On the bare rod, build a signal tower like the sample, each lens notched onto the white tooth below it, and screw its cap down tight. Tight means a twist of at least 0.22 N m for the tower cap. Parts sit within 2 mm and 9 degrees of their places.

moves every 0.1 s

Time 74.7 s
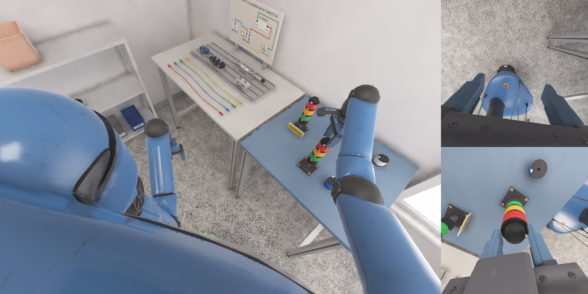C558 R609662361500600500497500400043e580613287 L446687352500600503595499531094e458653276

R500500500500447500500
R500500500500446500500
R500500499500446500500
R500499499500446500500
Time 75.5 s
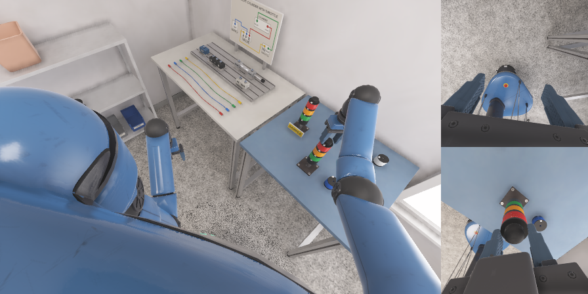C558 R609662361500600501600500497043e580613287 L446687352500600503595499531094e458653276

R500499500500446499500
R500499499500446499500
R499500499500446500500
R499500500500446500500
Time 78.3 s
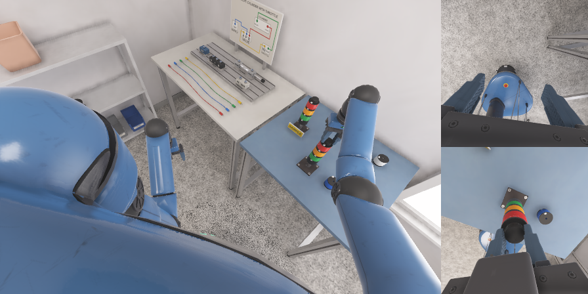C558 R609662361500600500592500461032e580613287 L447687352500600503595499531094e458653276

R501500500500554500500
R501500500500554500500
R501500500500554500500
R501500500500554500500
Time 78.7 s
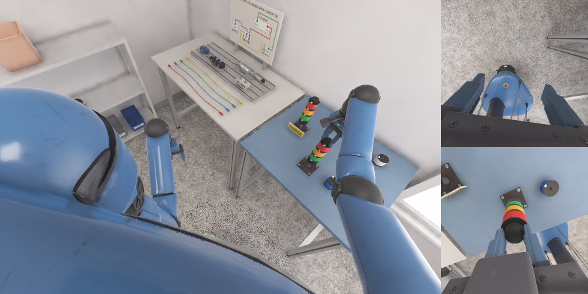C558 R609662361500600500542500409032e580613287 L447687352500600503595499531094e458653276

R501500500500554500500
R500500500500554500500
R500500500500554500500
R500500500500554500500
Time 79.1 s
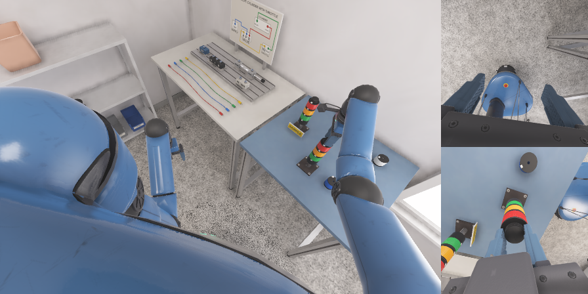C558 R609662361500600500452500412032e580612287 L447687352500600503595499531094e458653276

R501500499500554500500
R500500499499554500500
R500500499499553500500
R500500500500548500500
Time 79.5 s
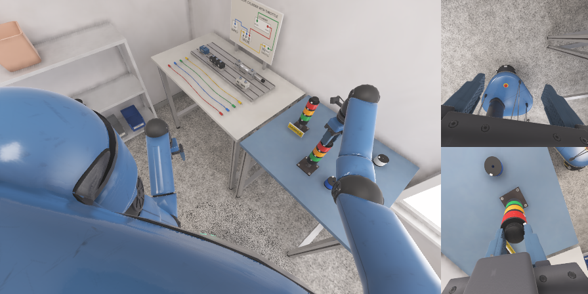C558 R609662361500600499403500474032e580612287 L447687352500600503595499531094e458653275

R500500499500542500511
R500500499500531500500
R500500499500519500500
R500500499500509500500
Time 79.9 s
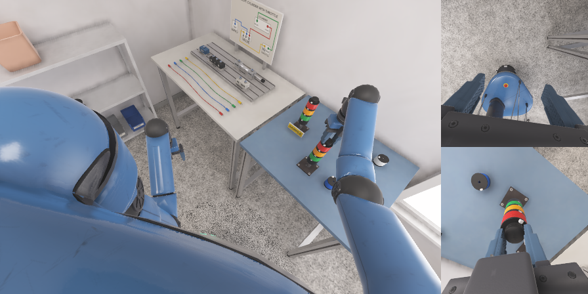C558 R609662361500600500401500514032e580612287 L446687352500600503595499531094e458653275

R500500499500503500500
hold
hold
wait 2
R500500501500477500500
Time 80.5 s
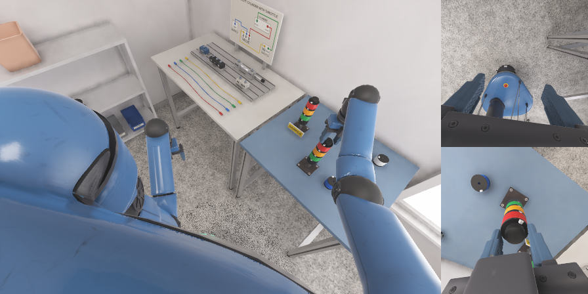C558 R609662361500600500401500516043e580612287 L446687352500600503595499531094e458653276

R500500500500454500500
R500499500500446500500
R500499500500446500500
R500500500500446500500
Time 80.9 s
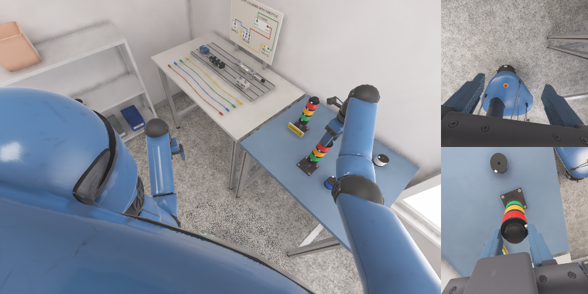C558 R609662361500600500418500443043e580612287 L446687352500600503595499531094e458653276

R500500500500446500500
R500500500500446500500
R500499500500446500500
R500499500500446500500
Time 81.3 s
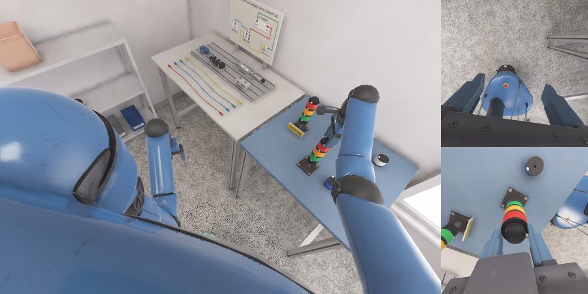C558 R609662361501600500487500401043e580612287 L446687352500600503595499531094e458653276

R500500499500446500500
R500500499500446500500
R500500500500446500500
R500500500500446500500
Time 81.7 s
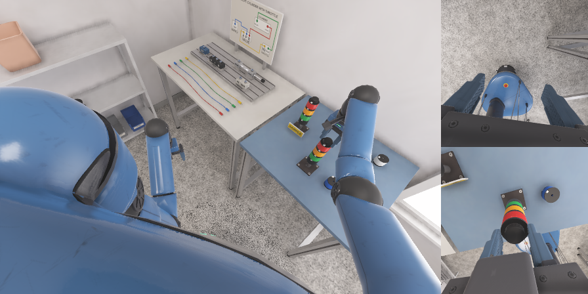C558 R609662361501600501565500424043e580613287 L446687352500600503595499531094e458653276

R500500500500446500500
R500499500500446500500
R500499500500445500500
R500500500500446500500
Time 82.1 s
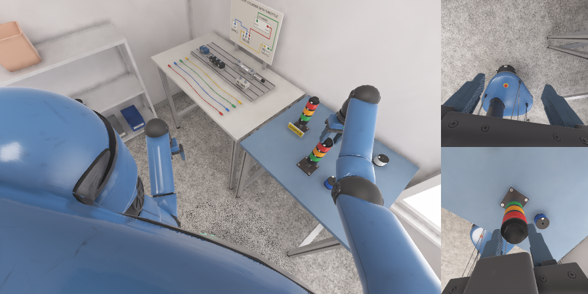C558 R609662361500600501600500497043e580613287 L446687352500600503595499531094e458653276

R500500499500446500500
R500499499500446500500
R500500500500446500500
R500500500500446499500
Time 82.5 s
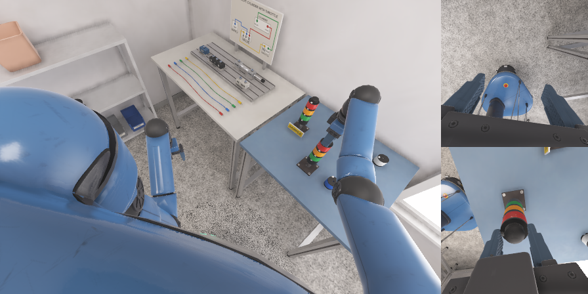C558 R609662361499600500569500572043e580612287 L446687352500600503595499531094e458653276

R500499500500446499500
R499499500500446500500
R500500500500446500500
R500500499500446500500
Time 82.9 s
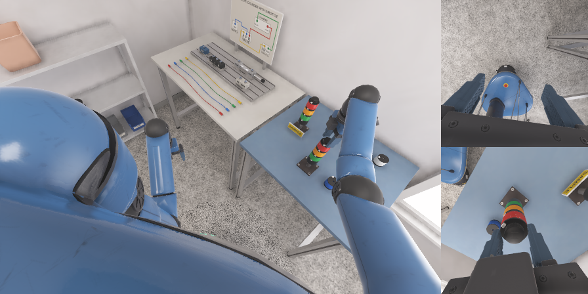C558 R609662361500600500493500600043e580612287 L447687352500600503595499531094e458653276

R500499499500447500460
R500500500500452500460
R500500500500458500460
R500499500500470500500
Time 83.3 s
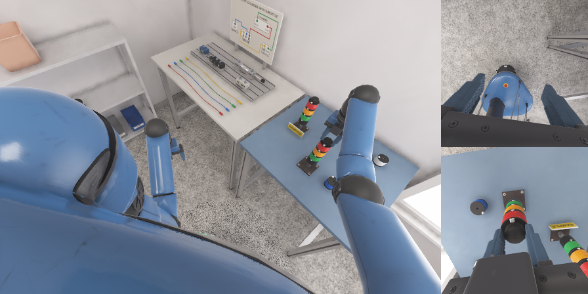C558 R609662361500600500428500569033e580612287 L446687352500600503595499531094e458653276

R500499499500485500467
R500499499500513500500
R500499500500539500500
R500499500500550500500
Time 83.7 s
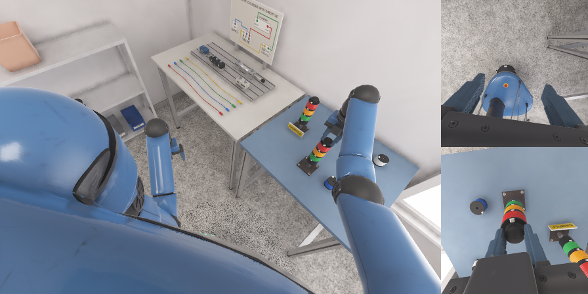C558 R609662361500600500432500573032e580612287 L446687352500600503595499531094e458653275

R500499500500552500500
R500499500500552500500
R500499500500552500500
R500499500500553500500
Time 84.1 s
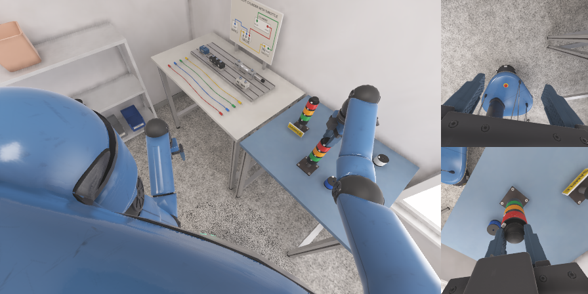C558 R609662361499600500505500600032e580612287 L446687352500600503595499531094e458653276

R500499500500553500500
R500499500500552500500
R500499500500552500500
R500499500500552500500
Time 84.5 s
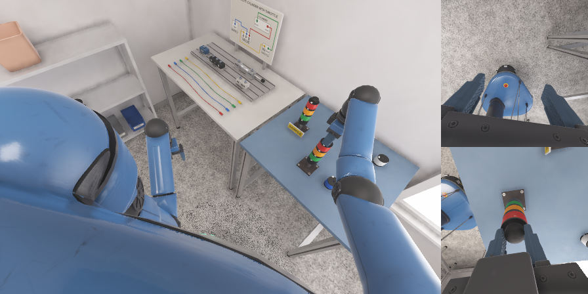C558 R609662361500600500582500557032e580613287 L446687352500600503595499531094e458653276

R500499501500552500500
R500499501500552500500
R500499501500552500500
R500499501500552500500
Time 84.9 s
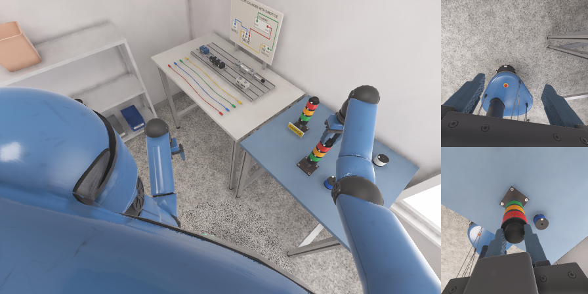C558 R609662361500600500598500481032e580613287 L447687352500600503595499531094e458653276

R501499501500553499500
R501499501500552499500
R501499500500552499500
R501499500500552499500
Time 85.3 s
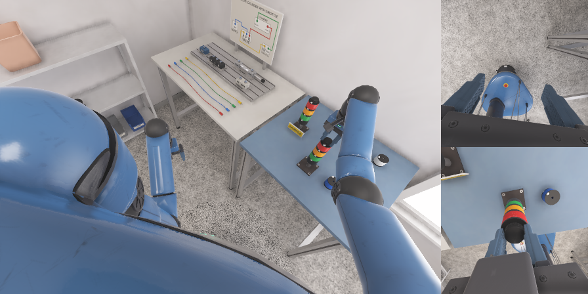C558 R609662361500600500562500422032e580613287 L447687352500600503595499531094e458653276

R501499500500552499500
R501499500500552499500
R501499500500553500500
R501499500500553500500
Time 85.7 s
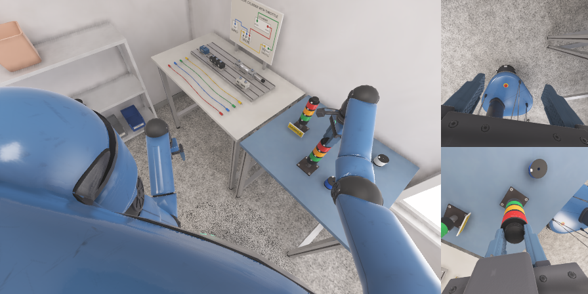C558 R609662361500600500477500403032e580613287 L447687352500600503595499531094e458653276

R501499500500553500500
R500499500500553500500
R500499500500553500500
R500499500500548500500
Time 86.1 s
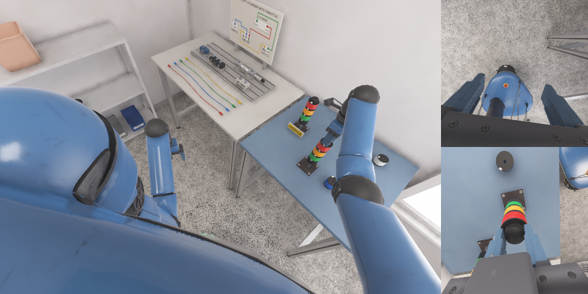C558 R609662361500600500415500448033e580612287 L446687352500600503595499531094e458653276

R500499500500542500500
R500500501500531500500
R500500500500520500500
R501500499500510499500
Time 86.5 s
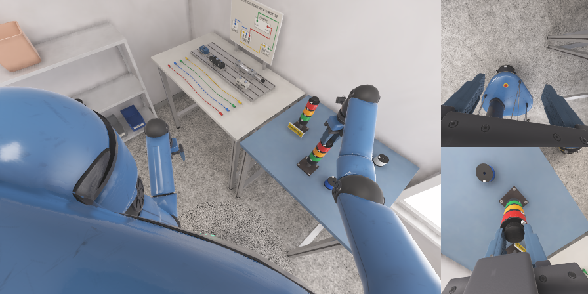C558 R609662361499600500401499489033e580612287 L447687352500600503595499531094e458653275

hold
hold
R500500500500509500500
R500500500500516500500
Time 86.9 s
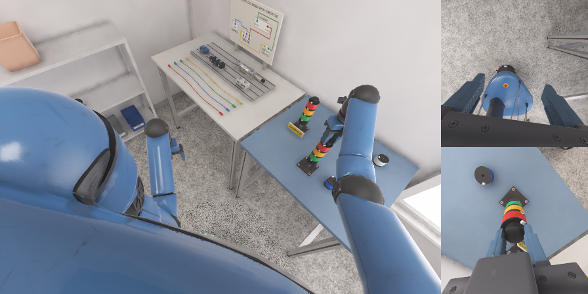C558 R609662361500600500400500499032e580612287 L447687352500600503595499531094e458653276

R500500500500511500500
R500500500500504500500
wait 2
R500500500500501500538
R500500500500500500500
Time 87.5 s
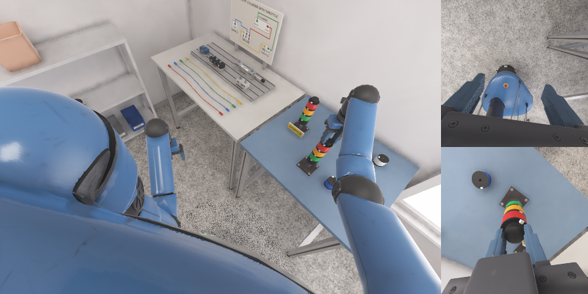C558 R609662361500600500400500509032e580612287 L447687352500600503595499531094e458653276

hold
R500499500
R501493500502501499500
R501487500505501498500
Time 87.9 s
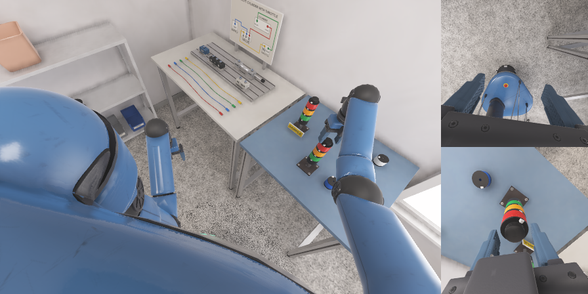C558 R609661361500600501400500509061e580613287 L446687352500600503595499531094e458653275

R500485500509500496500
R500486500513500495500
R499487498515500495500
R498489494515500494500
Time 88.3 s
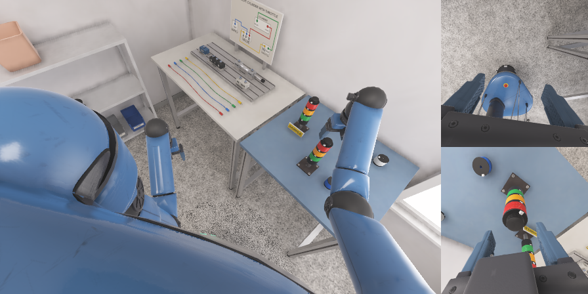C558 R609655361507598519401505510070e577623279 L447687352500600503595499531094e458653276

R496491489516500494500
R494492486516500494500
R493492481515500494500
R491492477516500494500
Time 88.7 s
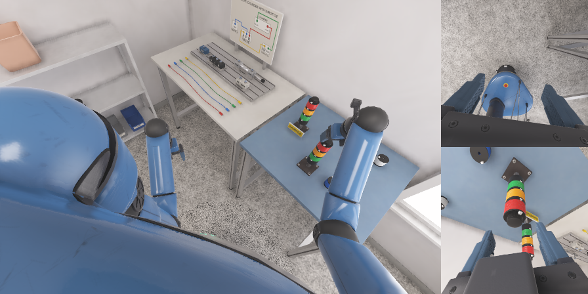C558 R607651355517589542402512512070e571637265 L446687352500600503595499531094e458653276

R489492473516500494500
R488491470515500494500
R489492471513500495500
R490493474511500496500
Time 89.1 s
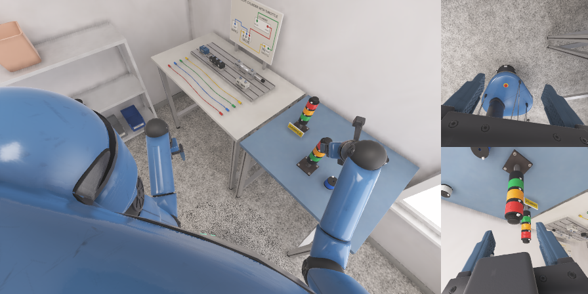C558 R602647342524576561403518516070e564648246 L447687352500600503595499531094e458653276

R492495480507500497500
R495497486503500498500
R497499494
R499500499
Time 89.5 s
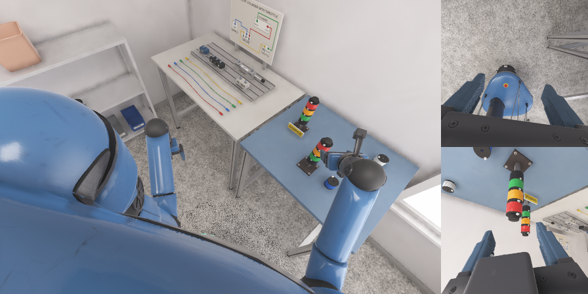C558 R599645336527570566404520517070e560651237 L447687352500600503595499531094e458653276

hold
hold
hold
R500500499
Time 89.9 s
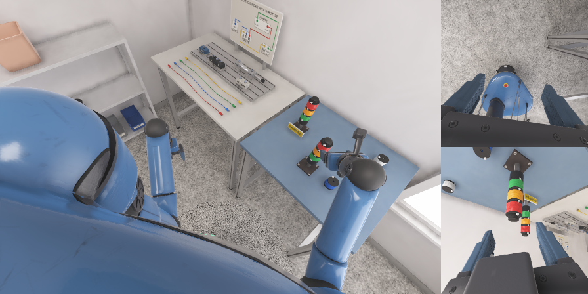C558 R599645336526570566404520517070e560651237 L446687352500600503595499531094e458653276

hold
hold
hold
hold
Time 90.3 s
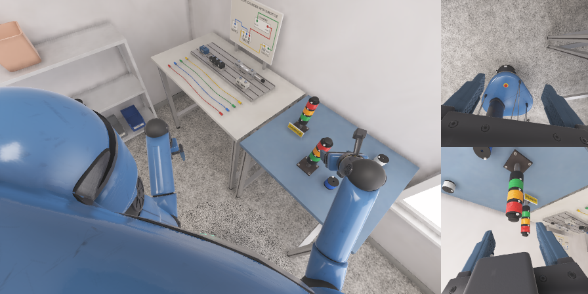C558 R599645336526570566404520517070e560651237 L446687352500600503595499531094e458653276

hold
hold
hold
hold
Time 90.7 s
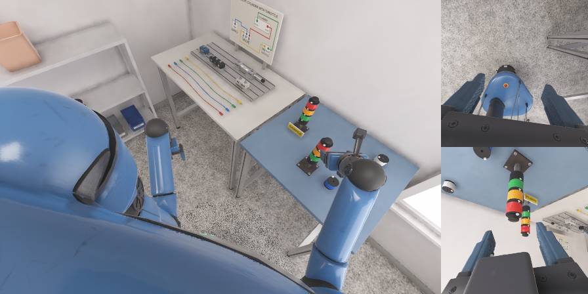C558 R599645336526571566404520517070e560651237 L446687352500600503595499531094e458653276

done
